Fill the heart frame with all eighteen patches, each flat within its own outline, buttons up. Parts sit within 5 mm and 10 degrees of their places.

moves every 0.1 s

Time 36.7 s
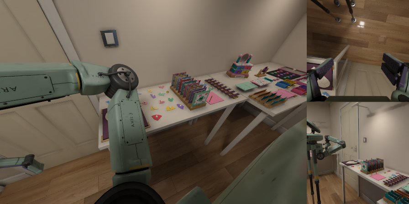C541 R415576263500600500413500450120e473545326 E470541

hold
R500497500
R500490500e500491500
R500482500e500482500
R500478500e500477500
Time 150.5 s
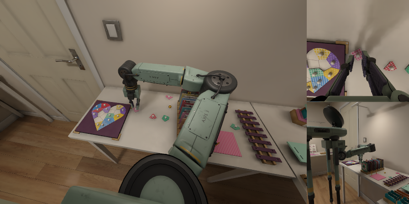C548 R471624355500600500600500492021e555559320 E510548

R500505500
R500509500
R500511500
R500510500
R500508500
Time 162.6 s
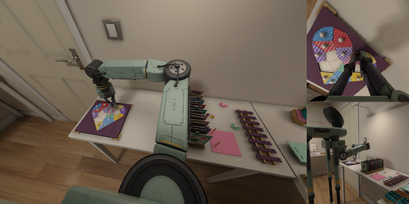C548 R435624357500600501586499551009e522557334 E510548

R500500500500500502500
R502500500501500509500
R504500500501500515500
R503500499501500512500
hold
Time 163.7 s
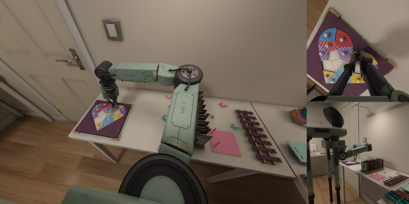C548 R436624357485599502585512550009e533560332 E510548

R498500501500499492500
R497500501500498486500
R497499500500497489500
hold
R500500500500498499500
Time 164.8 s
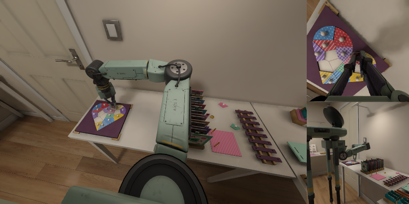C548 R435624357499600502584500554009e523557334 E510548

R500505499
R500504500
hold
hold
hold
R499500500
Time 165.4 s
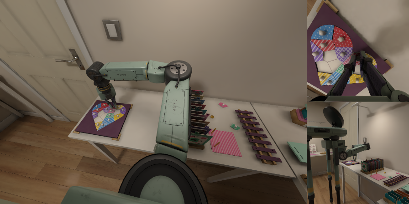C548 R435626357499600502584500555009e523557334 E510548

R499501500
R500502500
R500502500
R500502500
R499502500
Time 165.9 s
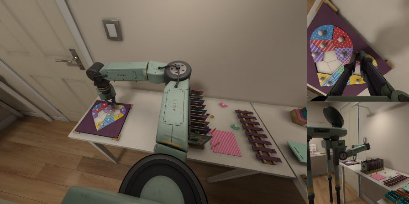C548 R435627357499600502584500555009e523558334 E510548

R500502500
R500502500
hold
hold
R500501500500500500512
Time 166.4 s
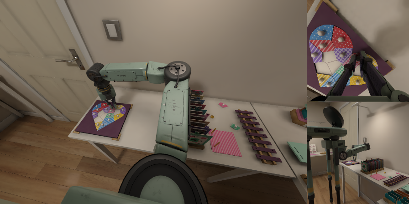C548 R435627357499600502584500555009e523558334 E510548

hold
hold
hold
R500499500
R500495500
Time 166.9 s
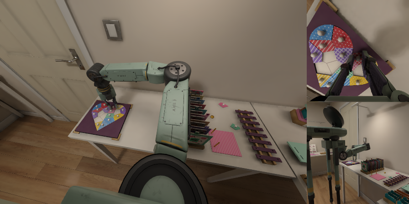C548 R435627357499600502584500555022e523558334 E510548

R501487500
R505472500
R511458498500498500500
R525453495500496500500
R539452492500494500500
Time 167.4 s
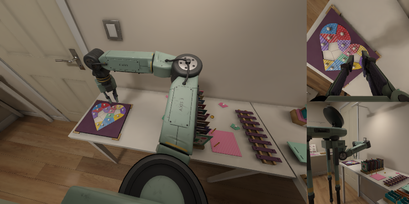C548 R442609356498600502581500558022e528550331 E510548

R548453491500493500500e542484478
R551456490500493500500
R553460490499493499500
R557464490499492499500
R559477489499491499500
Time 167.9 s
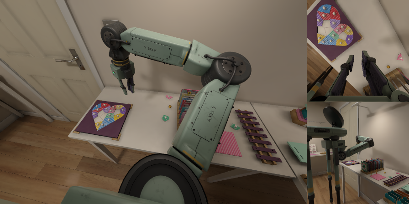C548 R470587350498600503573500569022e551543317 E510548

R561490489499491500500
R564497488499491500500
R564500488499491499500
R565501488499491499500e538507454
R564501488499491499500e534502449
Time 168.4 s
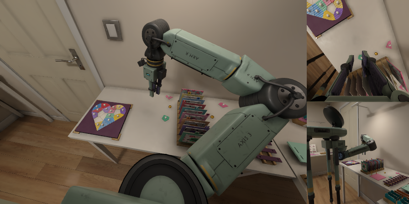C548 R501586344497600502561500579022e575549295 E510548

R563500488499491499500e528498447
R563500488499491499500e523501449
R563500489500491499500e518498448
R564501488500491499500e515501449
R563500488499491499500e509496453
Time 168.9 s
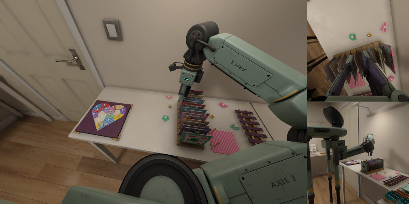C548 R538586337498600501546500589022e587550267 E510548

R563501488499491499500e506498457
R563500488500491498500e502494459
R563500488500491498500e502500466
R563500489500491499500e501502473
R563502489499491499500e499498475
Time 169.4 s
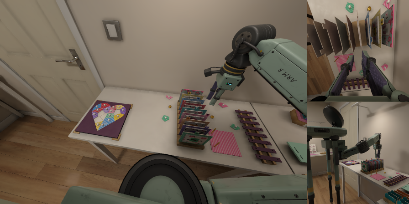C548 R569586332499600501532500595022e589550247 E510548

R563506489500491499500e500503480
R561512489500491499500e501507484
R561523489500491499500e500505485
R559532490500492498500e501508488
R554540490500492499500
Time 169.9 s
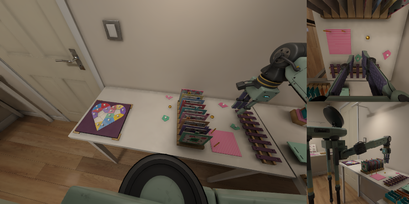C548 R604597325499600500515500599022e589552238 E510548

R547545492500493499500
R536548495500495499500
R523548497500497499500
R511541499
R503531500501499499500
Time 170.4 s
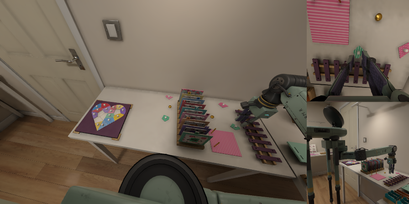C548 R618620322499600500509500600022e592565237 E510548

R499519501
R499509501
R500503501
hold
hold
hold
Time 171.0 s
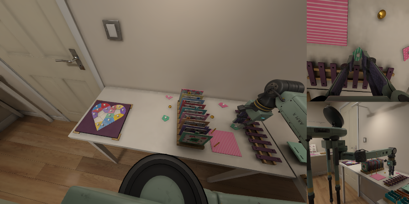C548 R618624323500600500508500600022e592568236 E510548

R499504501
R499509501
R500511501
R500510501
R500508500
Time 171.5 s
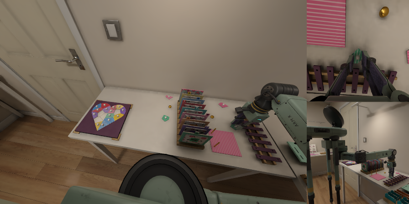C548 R618628323500600500508500600022e593570236 E510548

R499506500
hold
hold
hold
R501500500500500500485
hold
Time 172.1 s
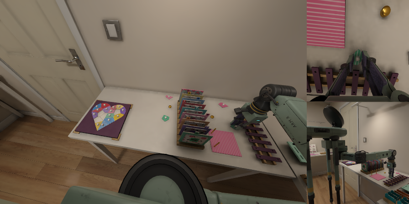C548 R618630323500600500508500600020e593571236 E510548

R500500500
hold
hold
hold
R500497500
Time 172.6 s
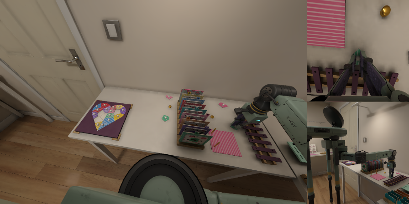C548 R618630323500600500508500600010e593571236 E510548

R500492500
R500479500
R499464500
R491452501500502500500
R479447502499505500500
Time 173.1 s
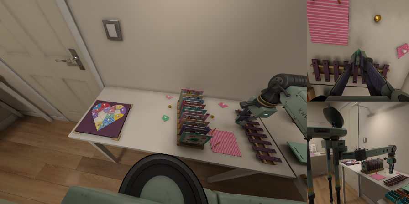C548 R617615323500600501509499600010e592564236 E510548

R466447504499508500500
R455451505500509500500
R448456506500511501500
R445460506500512501500
R442468507500512501500
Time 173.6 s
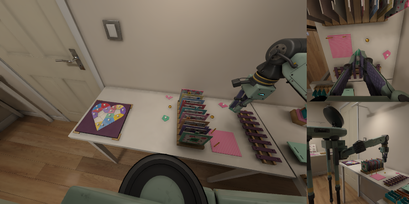C548 R596592325501600500524499597010e588548237 E510548

R437480507500513501500
R436492507499514501500e498491514
R435498508500514501500e500496519
R434501508500514501500e500496523
R434501508500514502500e500499529
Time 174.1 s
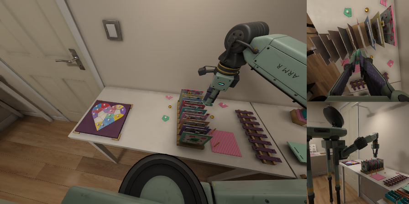C548 R559584329501600500550499587010e586541245 E510548

R435501508500514502500e497494532
R434501508500514501500e496496538
R433500508500514501500e494497544
R435501508501514501500e491499548
R434501508501514501500e487500553
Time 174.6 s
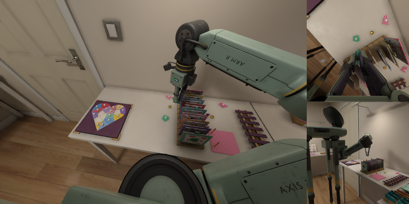C548 R524585333501600500570500571010e582539267 E510548

R435500508500514501500e483504557
R434500508500514501500e476502559
R435500508500514501500e471502557
R435500507501514501500e465500555
R436501507501514501500e460500551
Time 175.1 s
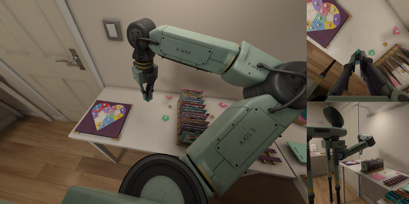C548 R493584337501600500585500553010e568539297 E510548

R434501508500515501500e454504552
R434501508500514501500e450502546
R435504508501514501500e447505542
R434511508501514501500e445507538
R437521508501514501500e447506530
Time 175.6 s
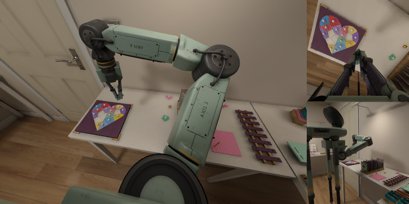C548 R454587341501600500596499527010e541540321 E510548

R440531508500513501500e449515528
R443539507500512501500e450526527
R446544507501512501500e452526522
R453547507501511501500e458523516
R461549506501508501500e464523512
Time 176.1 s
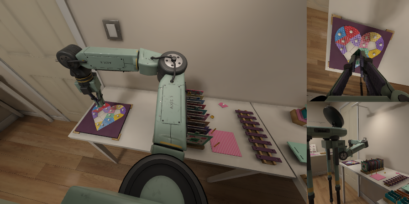C548 R427604344501600499600499507010e514550334 E510548

R474547504501506501500
R488538503
R498525502
R501514501
R501506501
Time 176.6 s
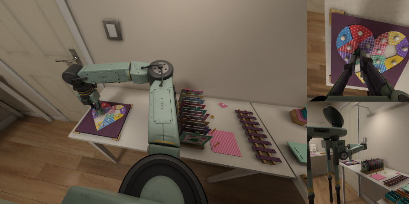C548 R417624345500600500600500500010e507558337 E510548

hold
hold
hold
R500502500500501500500
R500505499500502500500
R500507499
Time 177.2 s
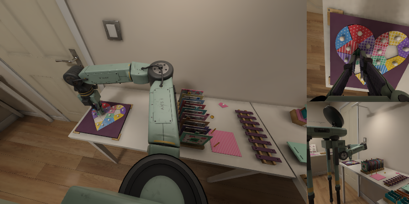C548 R417625345500600500600500498010e507559337 E510548

R500506500
R499504501
R498503502
hold
R500502501
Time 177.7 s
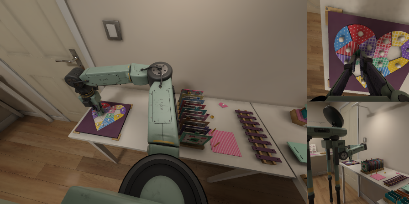C548 R417628346500600500600500498010e507560337 E510548

hold
hold
R500501500500500500512
hold
hold
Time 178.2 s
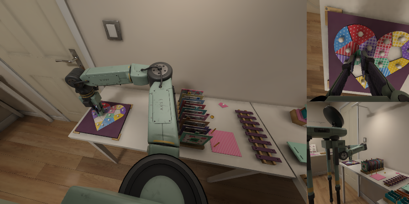C548 R417628346500600500600500498020e507560337 E510548

hold
R500499500
R500493500
R500486500
R502477501500499499500
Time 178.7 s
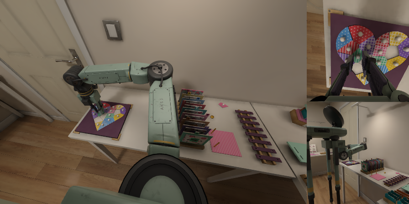C548 R417625346500600500600500498022e507559337 E510548

R507473502500497498500
R522480507500492498500
R538492513500487498500
R553499518500482497500
R559500520500478497500
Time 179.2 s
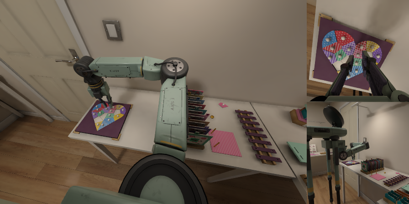C548 R435617352504600501598496521022e519555334 E510548

R562500521500477497500
R563500521501477497500
R563500521501477497500e546506483
R563500521501477497500
R562501520501477498500
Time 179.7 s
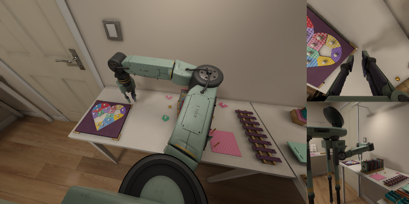C548 R469617363507600505580491559022e545557326 E510548

R563500521501477498500
R563500521501477499500
R561500521500477499500
R562500521500477499500
R563500521500477499500
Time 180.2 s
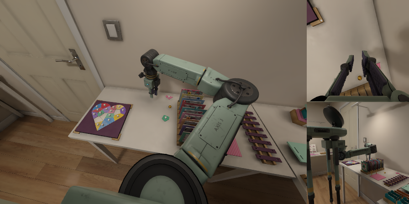C548 R503617374504600509549490587022e566561311 E510548

R561500521500477500500
R560500520500477500500
R548501516500482499500
R534503511501487499500
R518510507501492499500
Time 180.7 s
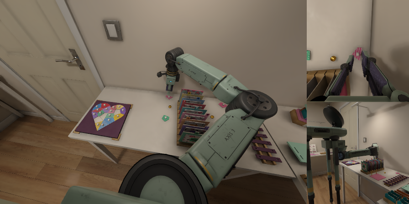C548 R528618383501599510518490598022e575565301 E510548

R507516503
R501516501
R500511500
hold
hold
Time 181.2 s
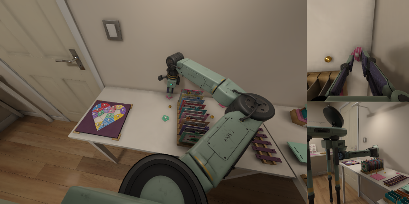C548 R529624383502599510517490598022e576568301 E510548

R499500500
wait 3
R500504499
R500509499
R500512500
R500511500
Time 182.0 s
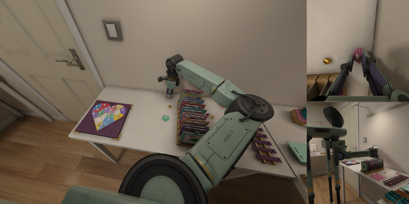C548 R529626383502599510517490598022e576569301 E510548

R500508500
R500505500
hold
hold
hold
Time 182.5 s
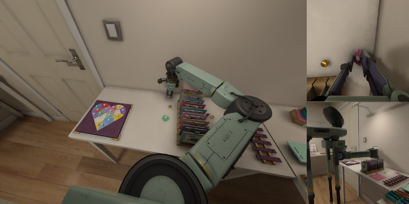C548 R528629383502599510517490598022e576571301 E510548

R500500500500500500485
hold
hold
hold
hold
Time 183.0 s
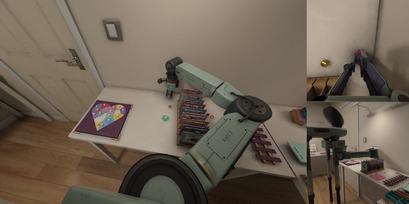C548 R528629383502599510517490598010e576571301 E510548

hold
R498497499500501500496
R493491497500503500500e498500503
R482482493500507500500e496492504
R467471487500512500500e491483509
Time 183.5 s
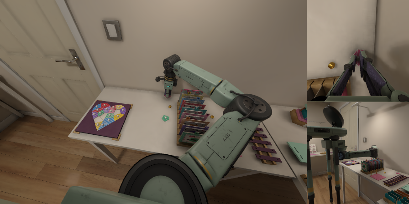C548 R523624381503599510524489596010e576569302 E510548

R453470482500517500500
R446479478499520500500
R443490477499522500500
R441496477500522501500
R441499476500522501500
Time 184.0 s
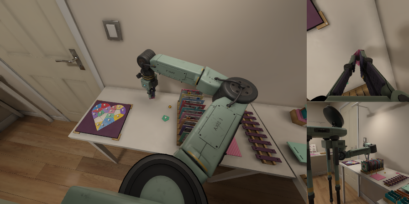C548 R494616369506599509558489581010e566560312 E510548

R442501476499523501500
R440501476499523500500
R442500477500522500500
R443500477500522501500
R442500477500523501500
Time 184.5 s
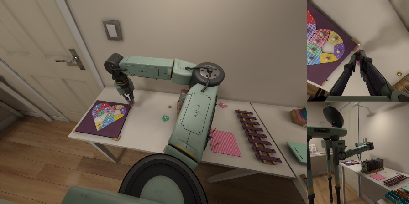C548 R465616357509599505584489554009e545555325 E510548

R441500477500523501500
R440500476500523500500
R441500476500523501500e447498515
R443500477500522501500e448500511
R452502481500519501500
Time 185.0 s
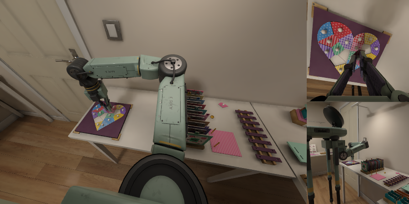C548 R431616344511599501599489511009e517552334 E510548

R463504485501514501500
R477509491500509501500
R490517496
R498519499500501500500
R501514500
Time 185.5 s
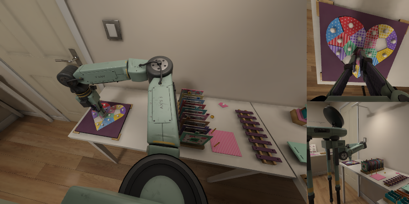C548 R422622340510599500599490500009e506554335 E510548

R500507500
hold
hold
R501500501
hold
R501500500500498504500
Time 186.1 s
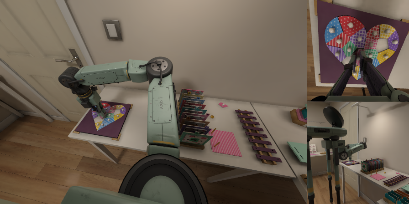C548 R423624340510599500599490500009e506555336 E510548

R502500500499494511500
R502500500499492512500
R502500501499492507500
R500500500500493502500
R500500500500496500500
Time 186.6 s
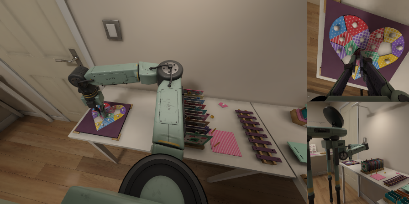C548 R423624341497600499599503512009e516558336 E510548

R500500500500498500500
hold
hold
hold
R500502500
R500505500
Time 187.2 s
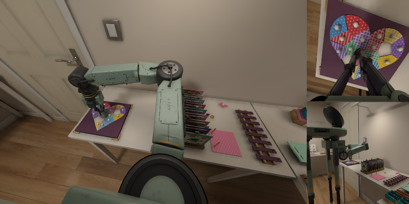C548 R423624341497600499599503514009e515558336 E510548

R500505500
R500504500
hold
hold
hold
R500500499
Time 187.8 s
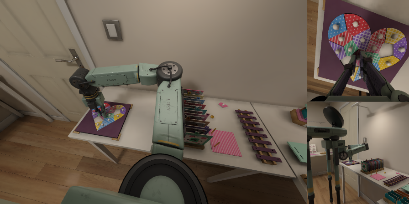C548 R423626341497600499599503514009e515559336 E510548

R500501499
hold
R500502500
R500503500
R500504500
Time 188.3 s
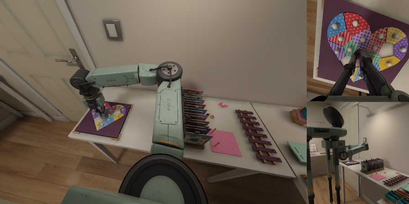C548 R423626340497600499599503514009e515559336 E510548

hold
hold
R500500501
R500497500
R500495500
R500496500500499500500
